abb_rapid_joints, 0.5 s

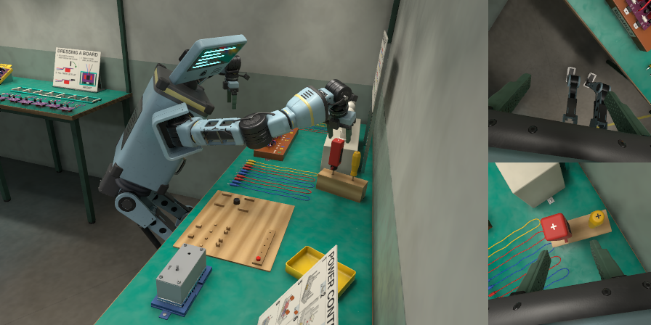R joints 138 49 -83 57 101 -92 -28, 649 -419 252, 32 27 -91, 63 -78 0, 60. L joints 142 51 -80 126 118 -103 79, 365 210 210, 1 0 -100, 0 -100 0, 110. Torso joints 368. Base. Camera -21 -1547 732, 23 87 -43, 97 -24 4
T_ROB_R: MoveAbsJ [137.6,49.4,-82.8,56.8,101.2,-92.0,-28.2], vmax, fine, tool0;
T_ROB_R: g_MoveTo 59.8;
T_ROB_L: MoveAbsJ [142.3,51.4,-79.9,126.2,117.9,-103.2,79.4], vmax, fine, tool0;
T_ROB_L: g_MoveTo 110.0;
Set_torso [367.5];
Set_base [0.0,0.0,0.0];

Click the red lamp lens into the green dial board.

T_ROB_R: MoveAbsJ [137.6,49.5,-82.8,56.9,101.3,-91.9,-28.3], vmax, fine, tool0;
T_ROB_L: MoveAbsJ [142.4,51.3,-79.9,126.3,117.9,-103.2,79.5], vmax, fine, tool0;
Set_base [-37.0,-62.6,-13.8];
